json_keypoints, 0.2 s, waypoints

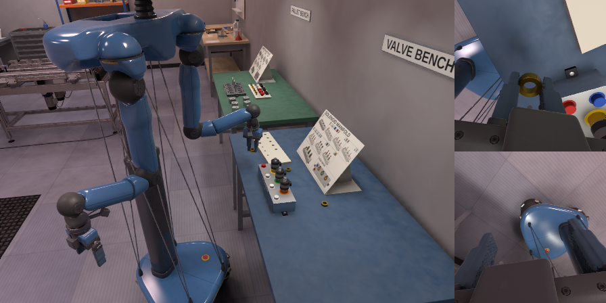R 43 -514 152, 0 0 -100, -99 12 0, 94. L 302 395 116, 0 1 -100, 100 -1 0, 29. Base. Camera 761 -950 959, -35 78 -52, 92 40 -3
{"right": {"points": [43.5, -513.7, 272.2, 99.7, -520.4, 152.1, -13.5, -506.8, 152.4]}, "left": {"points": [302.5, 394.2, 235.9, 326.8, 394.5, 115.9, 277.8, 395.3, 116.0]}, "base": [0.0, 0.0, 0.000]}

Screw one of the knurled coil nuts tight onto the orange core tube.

{"right": {"points": [43.5, -513.6, 272.3, 99.8, -520.2, 152.2, -13.4, -506.6, 152.5]}, "left": {"points": [331.8, 352.3, 247.7, 341.9, 354.0, 127.7, 322.2, 350.3, 127.7]}, "base": [0.1, 0.1, 0.000]}
